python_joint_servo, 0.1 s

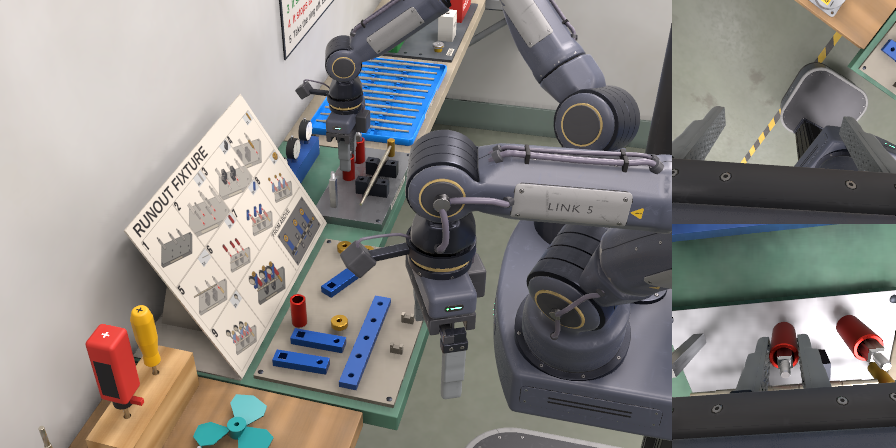R joints 24 43 19 87 -42 55 18, 520 -307 863, 0 -1 -100, -3 -100 1, 25. L joints -23 -31 -33 110 -36 93 16, 210 414 1110, 0 0 -100, 42 -91 0, 110. Torso joints 516. Base. Camera 102 1078 1775, 25 -76 -59, -96 -28 -4
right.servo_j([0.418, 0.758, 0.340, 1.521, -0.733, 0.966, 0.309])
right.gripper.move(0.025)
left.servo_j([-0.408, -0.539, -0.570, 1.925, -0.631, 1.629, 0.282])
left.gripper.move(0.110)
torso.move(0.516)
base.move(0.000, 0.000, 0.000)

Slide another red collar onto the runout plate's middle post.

right.servo_j([0.418, 0.769, 0.334, 1.523, -0.738, 0.955, 0.312])
right.gripper.move(0.000)
